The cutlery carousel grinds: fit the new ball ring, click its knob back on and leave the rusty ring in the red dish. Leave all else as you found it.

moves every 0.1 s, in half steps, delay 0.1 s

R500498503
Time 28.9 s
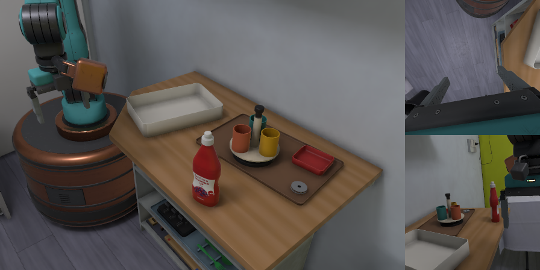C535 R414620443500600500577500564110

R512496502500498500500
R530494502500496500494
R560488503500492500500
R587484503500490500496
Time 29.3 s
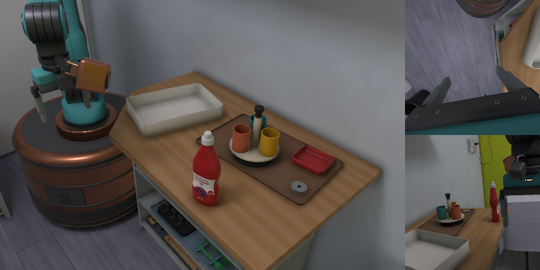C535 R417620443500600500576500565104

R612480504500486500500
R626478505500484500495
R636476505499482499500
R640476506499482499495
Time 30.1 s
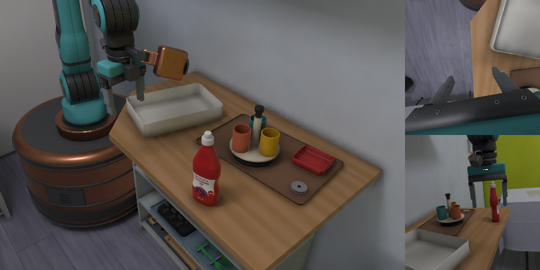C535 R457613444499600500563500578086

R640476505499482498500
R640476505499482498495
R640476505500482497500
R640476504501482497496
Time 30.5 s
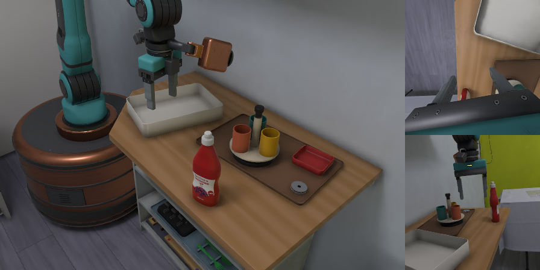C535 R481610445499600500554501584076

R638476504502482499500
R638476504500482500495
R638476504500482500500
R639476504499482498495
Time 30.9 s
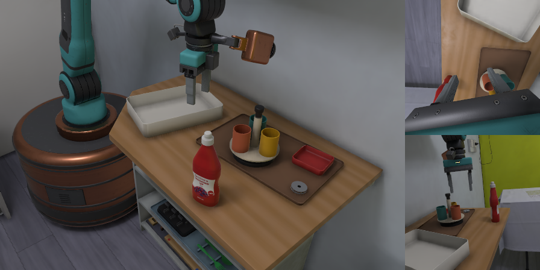C535 R504606445499600500545500589067

R640476505501482497500
R639480504501482497496
R635486504501480497500
R624496503499480498500
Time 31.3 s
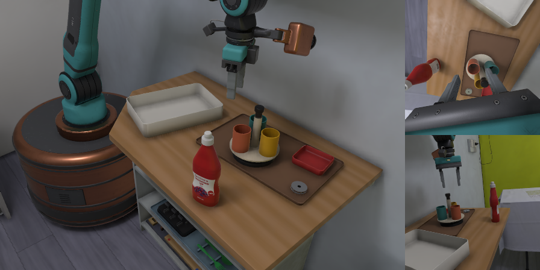C535 R527603446500600500536500593058

R599508503499484498500
R568520502500488500500
R536522502
hold
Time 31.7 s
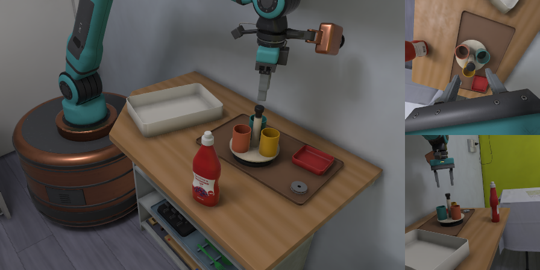C535 R543605446500600500527500596058

R502504501499498498500
R498498501
hold
hold
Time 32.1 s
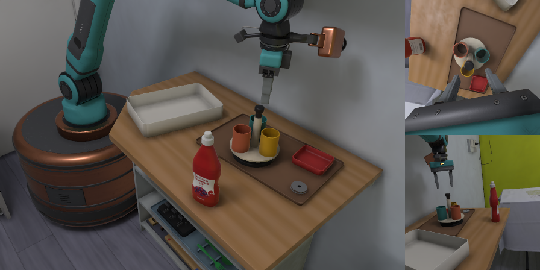C535 R544606446500600500526500597058

hold
hold
R496494501
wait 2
R496496499
hold
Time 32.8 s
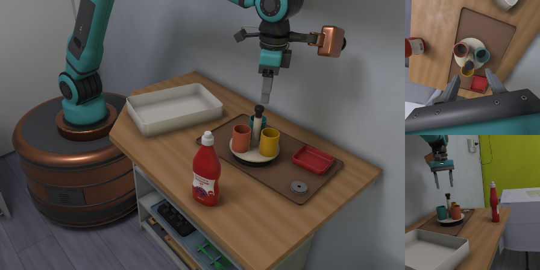C535 R544606446500600500526500597058

hold
hold
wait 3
R487514499500500500496
R477532500500500500492
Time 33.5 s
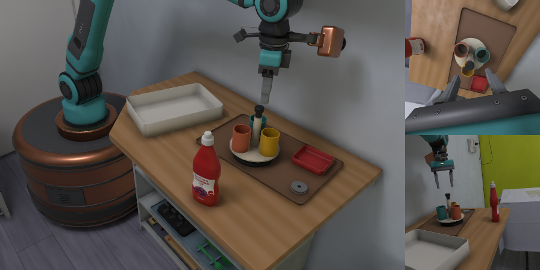C535 R544606446500600500526500597058

R477550498500500500492
R484556500500500500492
R492550500500500500492
R496540501500500500496
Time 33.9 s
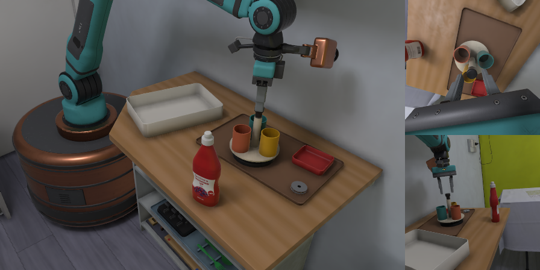C535 R541614446500600500526500597039

R498522501
hold
hold
hold
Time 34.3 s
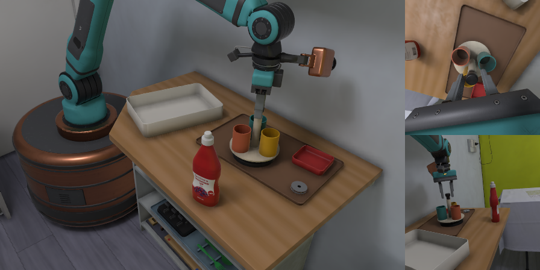C535 R541618446500600500526500597038

R498496501500500500492
hold
R498496501500500500492
hold
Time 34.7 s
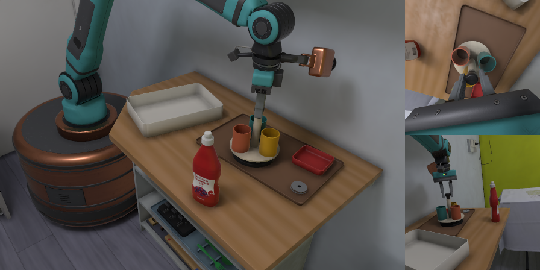C535 R541618446500600500526500597025

R498498501500500500492
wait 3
R499490502
R499482502
R499474502
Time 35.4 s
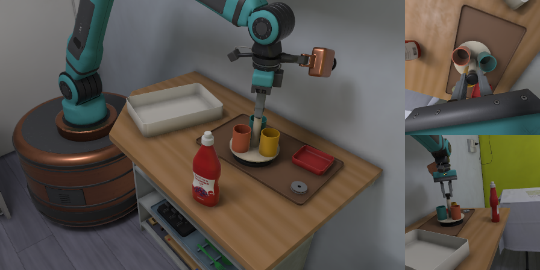C535 R541618445500600500526500597024

R499464502
R498458501
R498464501
R498472499
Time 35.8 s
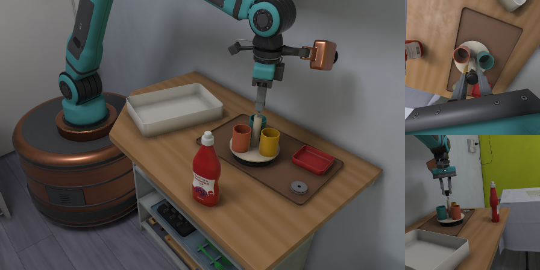C535 R541613446500600500526500597024

hold
R496492501
hold
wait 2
R485506512
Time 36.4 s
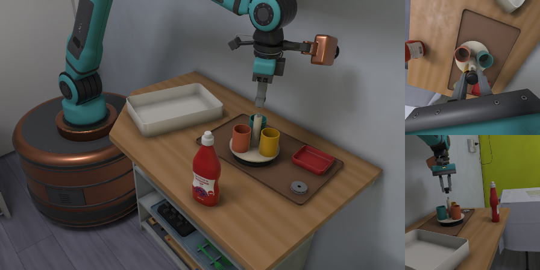C535 R541611446500600500526500597024

R469516529
R447530550
R431542565
R422562571
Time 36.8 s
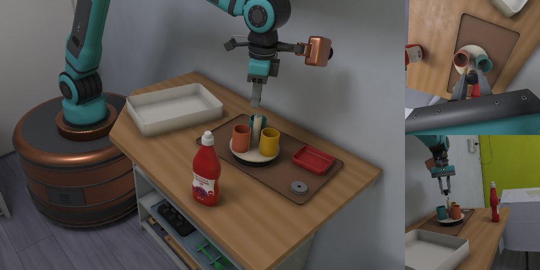C535 R537613449500600500526500597024

R422580573
R432600564
R445612552
R462614535
